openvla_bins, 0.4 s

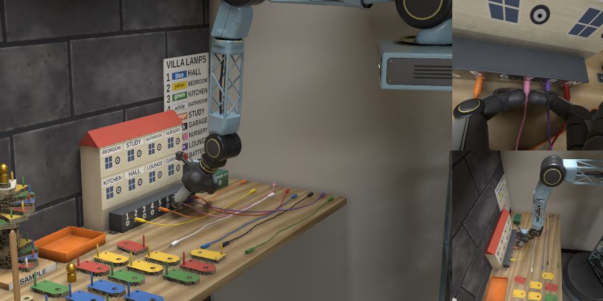R -141 162 2245, -47 63 61, 52 -36 78, 3, tips 0 -15 159, 30 127 155, 0 11 161, -30 123 159. Base. Camera 709, 0 -97 -23

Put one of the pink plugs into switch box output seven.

128 128 128 128 128 128 0 128 128 128 128 128 128 128 128 128 128 128 128 128 128 128
